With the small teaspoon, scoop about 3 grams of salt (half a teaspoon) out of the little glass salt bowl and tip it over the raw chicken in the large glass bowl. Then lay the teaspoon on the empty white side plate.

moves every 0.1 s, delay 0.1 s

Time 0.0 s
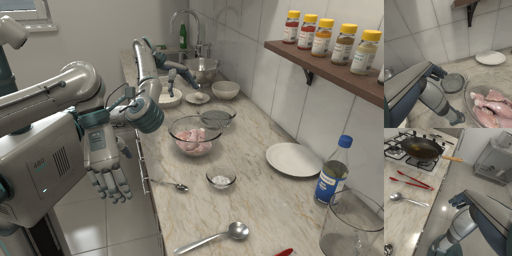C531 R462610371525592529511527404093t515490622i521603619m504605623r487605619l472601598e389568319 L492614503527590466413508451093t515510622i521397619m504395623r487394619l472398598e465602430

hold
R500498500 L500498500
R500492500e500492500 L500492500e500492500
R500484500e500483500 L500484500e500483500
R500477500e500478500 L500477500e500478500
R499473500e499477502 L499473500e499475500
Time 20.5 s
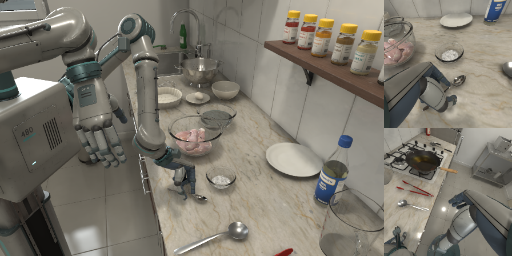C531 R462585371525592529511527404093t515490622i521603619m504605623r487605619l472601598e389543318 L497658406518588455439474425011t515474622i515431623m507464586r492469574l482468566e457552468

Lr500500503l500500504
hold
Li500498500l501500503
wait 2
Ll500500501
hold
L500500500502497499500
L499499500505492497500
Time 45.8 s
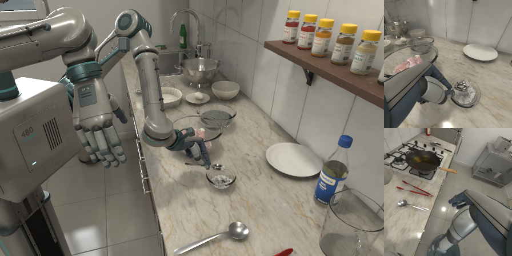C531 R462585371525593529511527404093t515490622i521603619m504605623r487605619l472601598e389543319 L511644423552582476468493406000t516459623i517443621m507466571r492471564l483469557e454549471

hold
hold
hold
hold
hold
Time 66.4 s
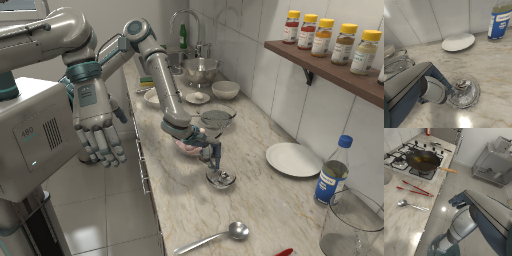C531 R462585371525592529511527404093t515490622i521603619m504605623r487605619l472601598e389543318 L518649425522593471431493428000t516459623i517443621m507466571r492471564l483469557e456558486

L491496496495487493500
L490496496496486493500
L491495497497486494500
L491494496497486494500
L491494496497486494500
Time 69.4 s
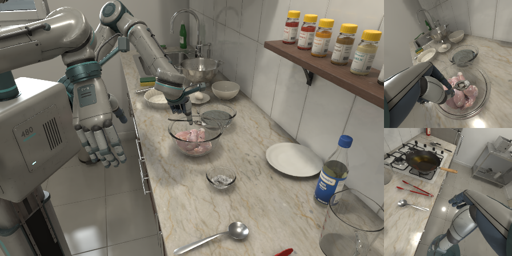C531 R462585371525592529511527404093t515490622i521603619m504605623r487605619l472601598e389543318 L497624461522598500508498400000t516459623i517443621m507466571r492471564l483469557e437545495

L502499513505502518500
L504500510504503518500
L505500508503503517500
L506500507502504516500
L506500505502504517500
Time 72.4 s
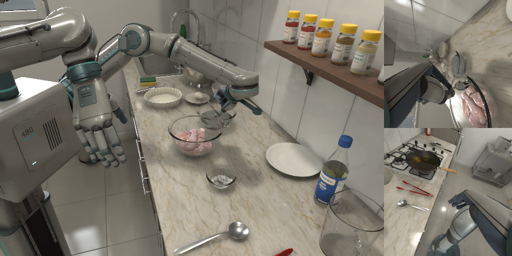C531 R462585371525592529511527404093t515490622i521603619m504605623r487605619l472601598e389543318 L525620465449584519466501406000t516459623i517443621m507466571r492471564l483469557e461555458

L531509491492507484500
L530510490493508484500
L530511490493508484500
L530512491492507485500
L530513491492507484500
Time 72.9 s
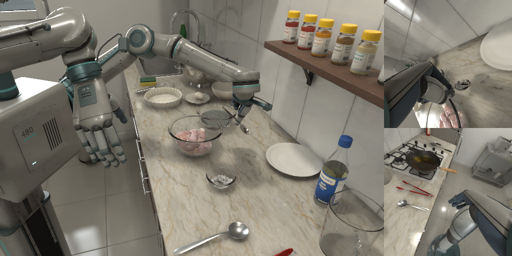C531 R462585371525592529511527404093t515490622i521603619m504605623r487605619l472601598e389543318 L543625460478597512453500412000t516459623i517443621m507466571r492471564l483469557e463558465

L530514491493507484500
L530515491493508484500
L530515491492508484500
L530515491492508484500
L530516492492507484500
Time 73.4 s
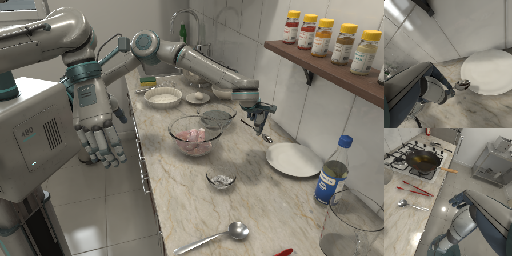C531 R462585371525592529511527404093t515490622i521603619m504605623r487605619l472601598e389543318 L560633454507600498442503419000t516459623i517443621m507466571r492471564l483469557e465565472

L530517492492507484500
L531519491493508484500
L532521490493508485500
L532523491493507485500
L530524492493506487500
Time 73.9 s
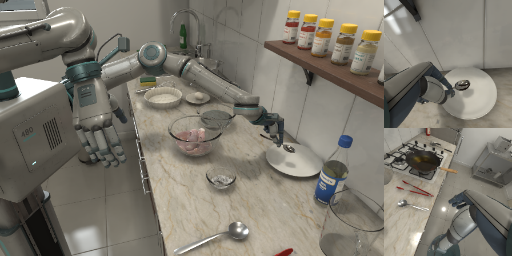C531 R462585371525592529511527404093t515490622i521603619m504605623r487605619l472601598e389543318 L578642449533593482433510426000t516459623i517443621m507466571r492471564l483469557e469575474

L526523492495505490500
L519521494497503494500
L512517496499501497500
L505510498
hold
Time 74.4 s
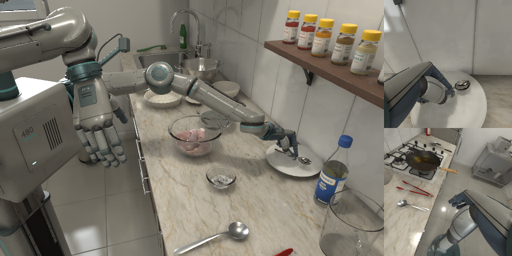C531 R462585371525592529511527404093t515490622i521603619m504605623r487605619l472601598e389543319 L591653445545585472430514430000t516459623i517443621m507466571r492471564l483469557e474590468

L500500500
hold
hold
L500503500
L500504500
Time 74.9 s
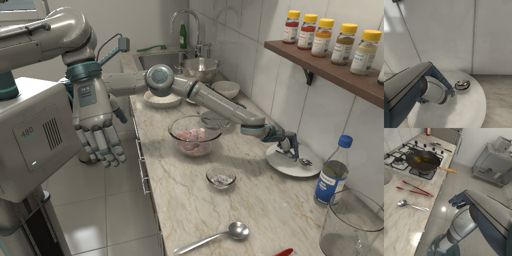C531 R462585371525592529511527404093t515490622i521603619m504605623r487605619l472601598e389543319 L592653445545585472430515430000t516459623i517443621m507466571r492471564l483469557e474591467

L500505500
L500505499
L500504499
L500504500
L500505500
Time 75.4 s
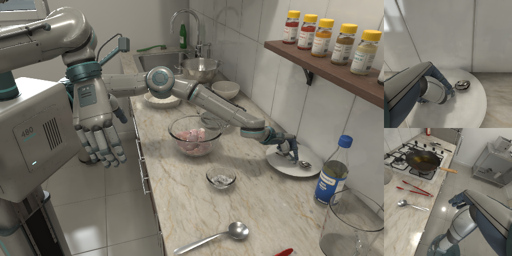C531 R462585371525592529511527404093t515490622i521603619m504605623r487605619l472601598e389543319 L592656445545585472430515430000t516459623i517443621m507466571r492471564l483469557e474592467

L500504500
L500503500
hold
L500500500
hold
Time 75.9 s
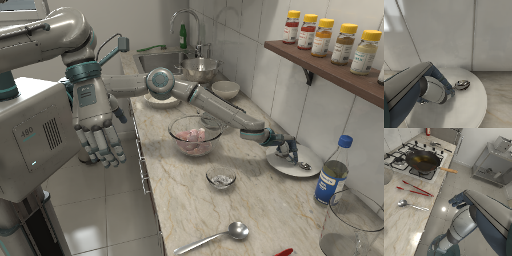C531 R462585371525592529511527404093t515490622i521603619m504605623r487605619l472601598e389543318 L592657445545585472430515430000t516458623i516443621m507466571r492471564l483469557e474593466

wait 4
Lt501490496
Lt500495498i500504499r500500499
Lt500501500i500499500m500500501r500500499l500500499
Lt500502500i500498500m500500501r499500500l499500500
Lt500504500i499496501m500500499r499500500l500500501
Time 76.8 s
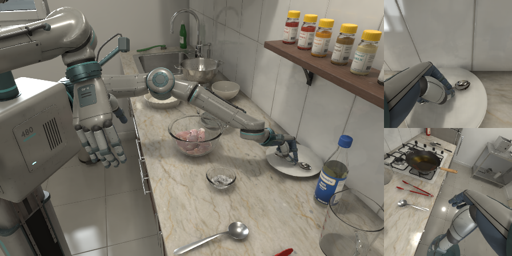C531 R462585371525592529511527404093t515490622i521603619m504605623r487605619l472601598e389543319 L592657445545585472430515430000t516459623i516442621m507466571r493471564l483469556e474593466

Lt500513499i499490501m500499503r500500503l500500502
Lt499514498i499492501m500501507r500499507l501501506
Lt499513498i500497500m499499507r500499505l500499510
Lt498509499i500501500m499500508r499498510l500500506
Lm499499506
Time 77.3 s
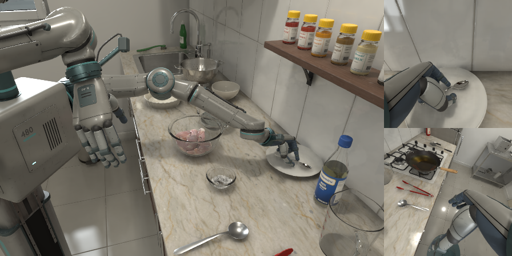C531 R462585371525592529511527404093t515490622i521603619m504605623r487605619l472601598e389543319 L592657445545585472430515430006t516471621i515433623m507467577r492471569l482470562e474593466

Lt499502500m500499506r499500505l501500505
Lt498501501m500499503r500499503l500499506
Lt498499501m500499503
Lm500498503l500499502
Lt499501501i500498500l500499502
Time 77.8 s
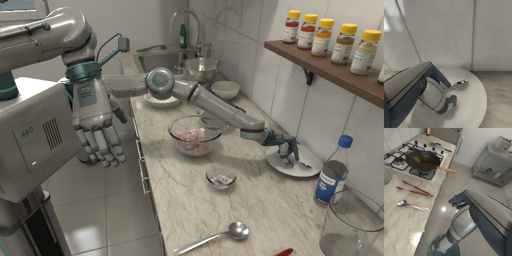C531 R462585371525592529511527404093t515490622i521603619m504605623r487605619l472601598e389543318 L592657445545585472430515430010t515474621i515435623m506465585r491469578l482469569e474593466

L500498501t499507500i500493500m500499501l500499501
L500492501
L498482500t500505500
L494473500t501500500
L487466501t501498500
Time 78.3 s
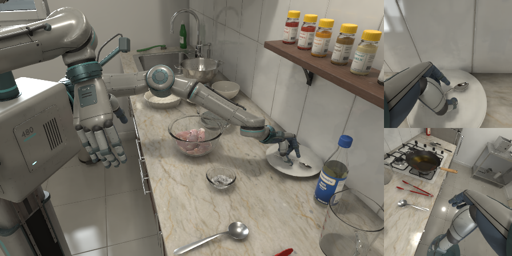C531 R463585371525593529511527404093t515490622i521603619m504605623r487605619l472601598e389543318 L591653445545585472430515430019t514480622i515428623m506464587r492468578l482468570e474590468

L480463502
L474462502
L471464503
L469465503
L469466502
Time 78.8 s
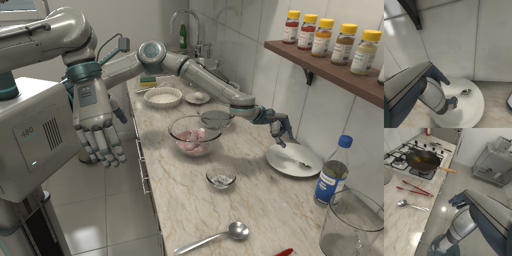C531 R462585371525592529511527404093t515490622i521603619m504605623r487605619l472601598e389543318 L580634446546584472430515430017t515478622i515428623m506464587r492468578l482468570e467572480

L473471502
L479478502
L487487501
L495496500
hold
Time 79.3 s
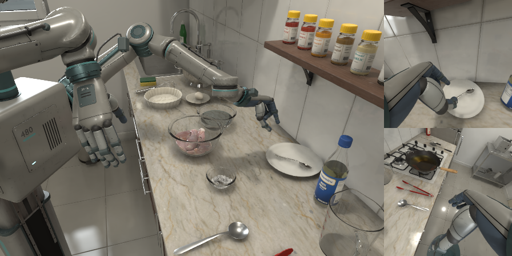C531 R462585371525592529511527404093t515490622i521603619m504605623r487605619l472601598e389543318 L567620447546584472430515430017t515478622i515428623m506464587r492468578l482468570e457562489

hold
hold
hold
hold
hold
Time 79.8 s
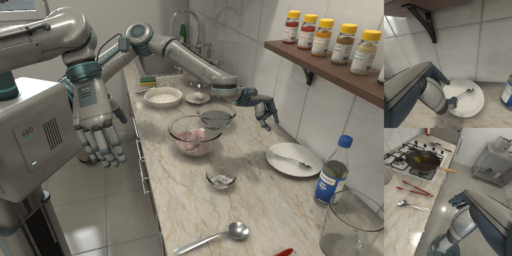C531 R462585371525592529511527404093t515490622i521603619m504605623r487605619l472601598e389543319 L567620447545585472430515430017t515478622i515428623m506464587r492468578l482468570e457562490

hold
hold
hold
hold
hold
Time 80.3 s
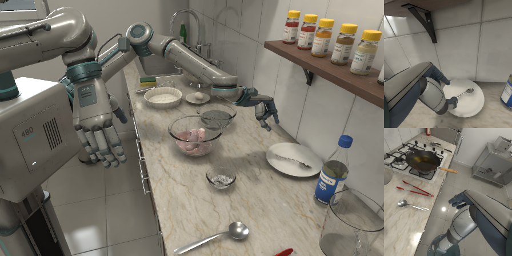C531 R462585371525592529511527404093t515490622i521603619m504605623r487605619l472601598e389543319 L567620447545585472430515430017t515478622i515428623m506464587r492468578l482468570e457562489

done
